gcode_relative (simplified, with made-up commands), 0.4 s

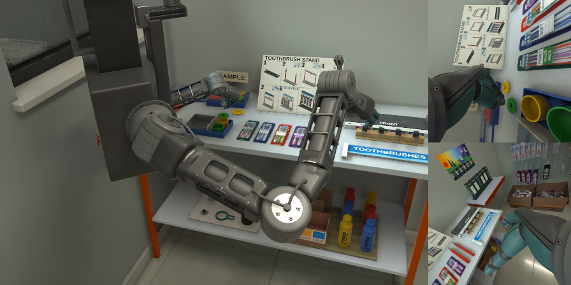R 606 -186 342, 18 74 -65, 86 -44 -27, 96, tips 15 -12 123, 21 106 124, 4 106 125, -13 107 122. L 483 499 89, -10 56 -82, -98 -19 -1, 0, tips 15 -40 124, 17 -51 125, 6 -44 72, -10 -40 64. Base. Camera -86 -1053 871, 26 82 -51, 94 -33 -6

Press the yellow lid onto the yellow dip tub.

T2 G91 G1 X32.1 Y31.0 Z-4.8 A0.0 B0.1 C-7.9 S13.2
T2 M100 (thumb) -0.3 16.4 1.0
T2 M100 (index) -3.2 -20.1 2.2
T2 M100 (middle) 0.0 -0.1 2.5
T2 M100 (ring) 0.0 -0.1 2.5
